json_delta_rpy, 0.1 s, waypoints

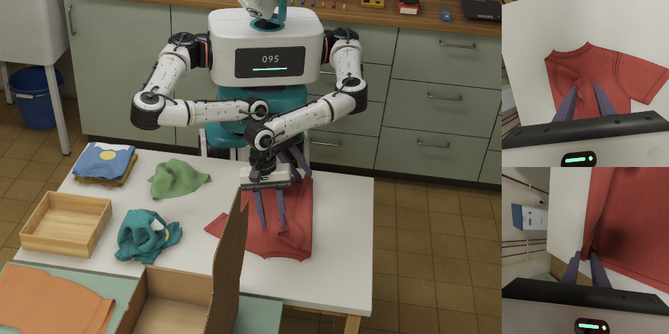R 321 84 32, 13 56 -82, -19 -80 -58, 25. L 524 -40 32, 14 17 -97, -22 -96 -20, 41. Base. Camera 1820 -330 1184, -79 14 -59, 14 99 3

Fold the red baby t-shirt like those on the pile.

{"right": {"position": {"x": 0.0, "y": -0.1, "z": 0.0}}, "left": {"position": {"x": 0.3, "y": -0.1, "z": 0.1}, "rotation": {"roll": 0.2, "pitch": 0.0, "yaw": 0.1}}, "base": {"forward": 0.0, "left": -0.1, "turn_left": 0.0}}
